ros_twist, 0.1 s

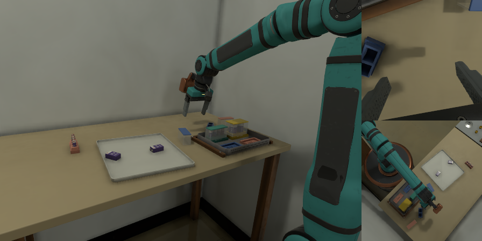R 689 84 92, 27 5 -96, -14 99 2, 92. Camera -243 541 367, 88 -37 -29, -37 -93 6

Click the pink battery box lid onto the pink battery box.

twist: {linear: {x: 0.053, y: -0.217, z: -0.017}, angular: {x: -0.04, y: 0.37, z: -0.11}}
gripper: {position: 0.092}
